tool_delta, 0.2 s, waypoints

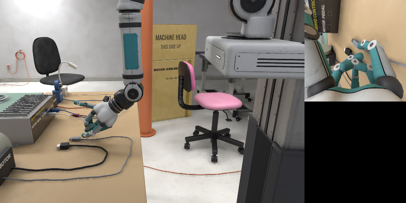R -258 406 844, -77 64 0, 52 62 -58, 96, tips 0 -125 123, 21 -7 147, -13 -17 93, -13 18 147, 12 4 124. Camera 452, 0 32 95, 100 -1 0

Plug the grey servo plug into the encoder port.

R500497523501500501501t500499500i501500500m500500500r500500500l501500499
